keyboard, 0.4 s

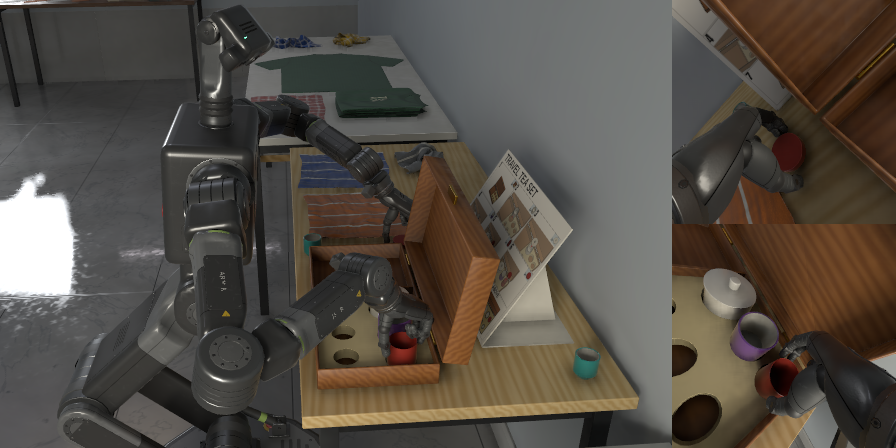R 119 806 1091, 0 100 0, 81 0 59, 62, tips 15 8 124, 24 85 125, 6 86 125, -10 41 66, -22 39 59. L 168 855 1597, 0 100 0, -99 0 15, 69, tips 15 -4 125, 24 -89 126, 6 -89 126, -10 -40 66, -21 -39 59. Base. Camera 870, 0 45 89, 100 1 0

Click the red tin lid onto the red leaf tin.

L> x31 thumb 0 -6 0 index 0 6 0 middle 0 6 0
